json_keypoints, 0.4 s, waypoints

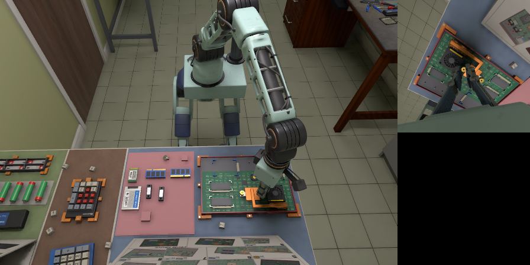R 588 148 901, 1 1 -100, 75 -66 0, 12. Base. Camera 922 -45 1648, -60 0 -80, 2 100 -2
{"arm": {"points": [587.3, 146.9, 1020.5, 576.3, 158.4, 900.5, 600.7, 137.2, 900.5]}, "base": [0.0, 0.0, 0.000]}

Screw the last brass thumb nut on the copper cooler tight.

{"arm": {"points": [587.8, 147.2, 1020.5, 589.3, 161.5, 900.6, 589.6, 134.0, 900.4]}, "base": [-0.1, -0.1, 0.000]}
